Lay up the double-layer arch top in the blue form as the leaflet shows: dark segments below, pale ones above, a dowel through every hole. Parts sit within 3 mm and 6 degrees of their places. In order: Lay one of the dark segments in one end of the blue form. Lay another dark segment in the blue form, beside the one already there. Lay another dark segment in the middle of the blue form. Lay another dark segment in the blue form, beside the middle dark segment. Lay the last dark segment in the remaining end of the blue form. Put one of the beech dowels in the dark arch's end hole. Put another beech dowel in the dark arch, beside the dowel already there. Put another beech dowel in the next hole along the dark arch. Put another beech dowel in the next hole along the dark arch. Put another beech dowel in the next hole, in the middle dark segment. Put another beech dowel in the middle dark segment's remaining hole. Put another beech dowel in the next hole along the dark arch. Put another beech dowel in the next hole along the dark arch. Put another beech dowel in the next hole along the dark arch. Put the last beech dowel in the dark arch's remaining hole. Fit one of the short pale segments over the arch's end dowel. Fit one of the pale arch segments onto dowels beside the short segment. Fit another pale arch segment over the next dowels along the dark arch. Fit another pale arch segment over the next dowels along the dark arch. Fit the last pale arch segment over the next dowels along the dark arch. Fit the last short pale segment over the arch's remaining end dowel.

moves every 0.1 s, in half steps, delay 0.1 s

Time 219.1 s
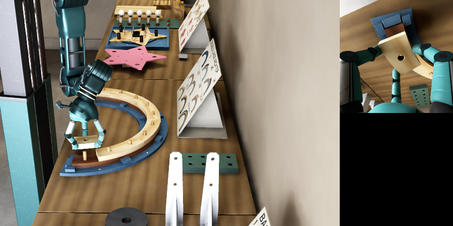C527 R433716608500600500578500563064t500461652i538522652m467519652e416686670

Ri490490497m506503499
Ri490490497m506503499
Ri490490497m507503499
Ri490489497m507503499
R499500499i490489497m506503499
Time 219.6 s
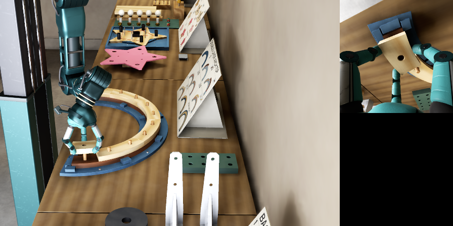C527 R433718608500600500579500562064t500461652i538522652m467519652e416686671

R500502497i490489497m506503499
R500506497i490489497m506503499
R500510497i490489497m506503499
R500512500i490489497m506503499
R499512501i490489497m506503499
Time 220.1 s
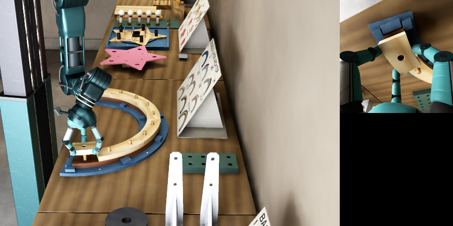C527 R433719607500600500579500562064t500461652i538522652m467519651e416686671

R499512501i490489497m506503499
R499512499i490489497m506503500
R500512500i490489497m506503500
R500510500i490489497m506503500
